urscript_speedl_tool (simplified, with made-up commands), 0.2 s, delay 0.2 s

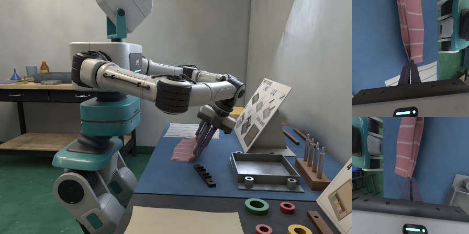R 78 341 919, -45 89 6, 89 45 -11, 4. L 105 342 1154, -45 89 5, -88 -46 10, 4. Base. Camera 1180, 0 23 97, 100 0 0

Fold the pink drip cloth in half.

right: speedl(in_tool([-0.002, 0.029, 0.002, 0.03, 0.01, 0.00]), a=5)
right: rq_move(218)
left: speedl(in_tool([0.002, -0.026, 0.000, -0.03, -0.01, -0.01]), a=5)
left: rq_move(219)
set_base([0.000, 0.000, 0.00])
